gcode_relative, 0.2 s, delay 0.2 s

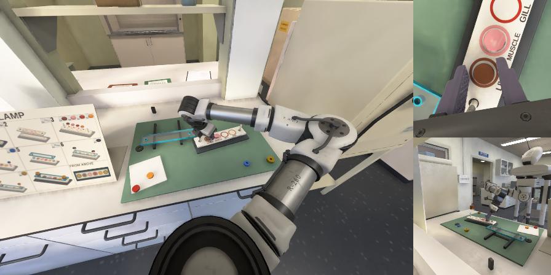R 711 16 62, 36 -27 -89, -60 -80 0, 35. Base. Head 3 46. Camera 251 4 518, 70 3 -71, 5 -100 0

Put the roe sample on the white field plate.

G91 G1 X-27.0 Y31.8 Z15.7 A0.1 B0.2 C1.7 S34.7
